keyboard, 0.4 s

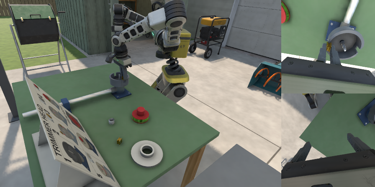R -129 324 1165, 0 100 0, 7 0 -100, 110. L -68 422 865, 12 99 8, -59 0 81, 12. Base. Camera 553, 3 52 85, 100 -6 0

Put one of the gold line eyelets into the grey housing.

L> f19 x12
